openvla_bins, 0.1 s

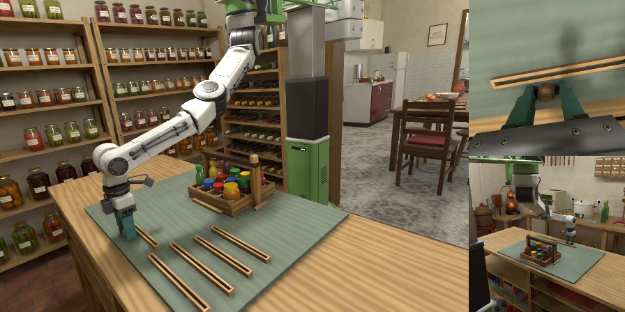R -311 219 761, 9 95 29, 67 16 -72, 41. Base. Camera 430, -9 -95 -29

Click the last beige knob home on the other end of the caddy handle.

128 128 128 128 128 128 2 128 128 128
